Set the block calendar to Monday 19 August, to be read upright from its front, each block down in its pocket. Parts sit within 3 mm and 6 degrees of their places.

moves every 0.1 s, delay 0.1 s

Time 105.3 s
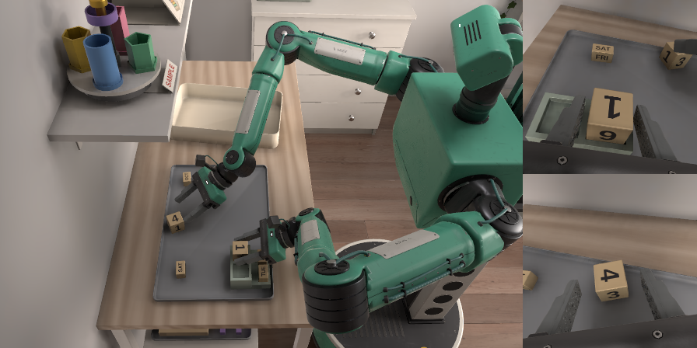C549 R451757431427559466458500591066e521678525 L490757399414551495495501600054e535672328

R490518495500499500500 L506492501
R487523493500498500500e494518485 L512486500
R487521494 L517480498
R490515495 L517475492500500501500e510483489
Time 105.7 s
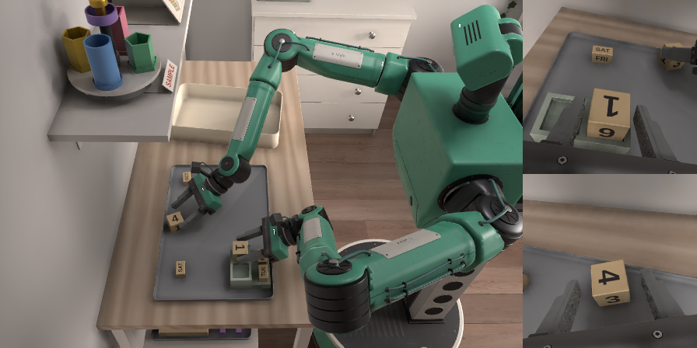C549 R447763429427559465457500590066e520683522 L493754399414551495495501600054e536670327

R495510497 L515474484e516483479
R498503499 L510475472e528498456
R500501500 L505477461e541516437
L501479454e552526431
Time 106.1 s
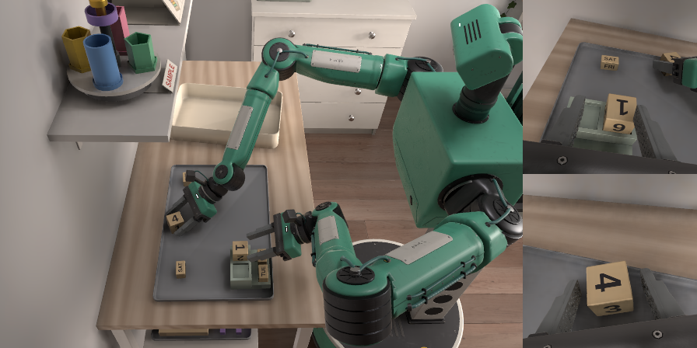C549 R444768428427559465457500590066e519687518 L499743393414550495495501600054e544665317

L500478453e559526435
L500478454e562525445
L501478455e562520456
L501480457
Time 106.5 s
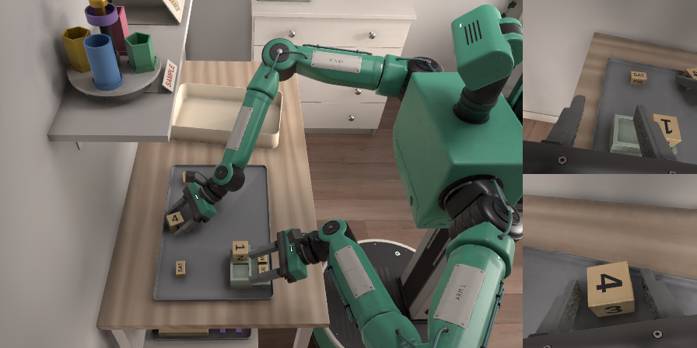C549 R444768427427559465457500590066e519687518 L500734373414550496495500600054e569676291

L500481461
L500486471
L500491482
L500495493
